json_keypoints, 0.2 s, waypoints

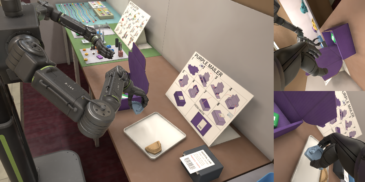R 489 -207 117, 2 -21 -98, 100 6 1, 45, tips 13 8 105, 17 65 105, 3 65 105, -11 62 102, -23 61 92. L 497 216 170, 81 -48 -35, 51 86 0, 44, tips 13 -11 105, 18 -67 105, 3 -68 106, -11 -69 103, -23 -69 92. Base. Camera 134 -950 807, 34 73 -59, 92 -38 6
{"right": {"points": [486.3, -181.6, 234.5, 456.6, -209.0, 116.9, 521.7, -205.1, 117.7], "thumb": [12.8, 7.6, 104.5], "index": [17.5, 65.3, 105.2], "middle": [3.5, 65.4, 105.4], "ring": [-10.9, 61.7, 101.9], "little": [-23.1, 60.9, 91.8]}, "left": {"points": [399.7, 273.1, 211.5, 512.7, 243.1, 169.9, 480.3, 188.4, 169.9], "thumb": [12.8, -11.3, 104.5], "index": [18.0, -67.4, 105.5], "middle": [3.3, -67.6, 105.5], "ring": [-10.6, -68.7, 102.5], "little": [-22.8, -69.4, 91.6]}, "base": [0.0, 0.0, 0.000]}

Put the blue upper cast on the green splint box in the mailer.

{"right": {"points": [467.0, -112.5, 237.1, 448.9, -142.9, 119.7, 497.6, -130.4, 119.7], "thumb": [13.5, 27.3, 102.7], "index": [17.3, 55.6, 103.8], "middle": [3.6, 58.7, 104.0], "ring": [-10.7, 60.6, 101.5], "little": [-23.1, 60.7, 91.8]}, "left": {"points": [399.7, 273.4, 211.4, 512.9, 243.5, 169.9, 480.3, 188.5, 169.9], "thumb": [12.8, -11.0, 104.5], "middle": [3.3, -67.4, 105.8], "ring": [-10.6, -68.5, 102.5], "little": [-22.8, -69.0, 92.0]}, "base": [0.0, 0.1, 0.000]}
